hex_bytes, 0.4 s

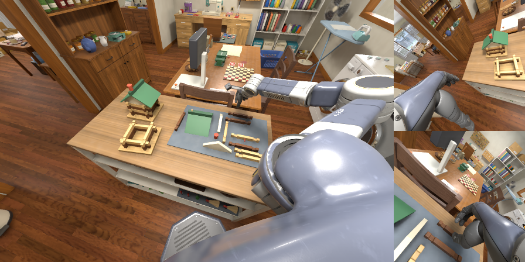R 240 500 607, 1 100 6, 16 -6 99, 23, tips 14 28 125, 24 66 125, 6 66 126, -10 40 66, -21 39 60. L -473 217 160, 0 100 0, 47 0 -88, 96, tips 15 12 123, 21 -106 124, 4 -106 125, -13 -107 122, -28 -104 102. Base. Head -28 51. Camera 644, 0 78 62, 100 0 0

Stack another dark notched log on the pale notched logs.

560925A467FA7E795AC3A800800800800800800800800800800800800800800800800800800800800800000800800800800800800800800800800800800800800800800800800800800
